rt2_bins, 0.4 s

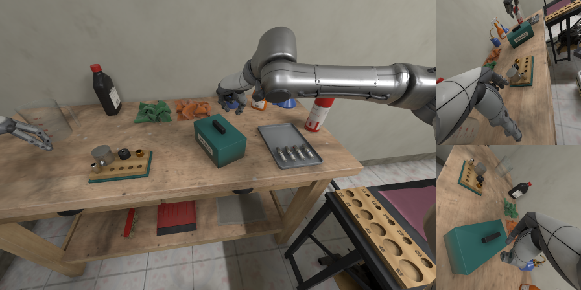R 631 -126 343, 29 -17 -94, 57 82 2, 10, tips 15 32 134, 16 68 135, 7 47 80, -11 43 72. L 539 474 302, 1 0 -100, -58 82 -1, 104, tips 9 10 133, 25 -112 135, 6 -113 135, -11 -113 131. Base. Head -8 42. Camera 138 -10 644, 73 -10 -67, -14 -99 0

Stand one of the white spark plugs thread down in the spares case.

0 122 60 124 116 114 161 239 128 130 128 129 128 128 128 128 128 128 128 127 128 128 128 128 128 128 0 128 128 128 128 128 128 128 128 128 128 128 128 128 128 128 128 128
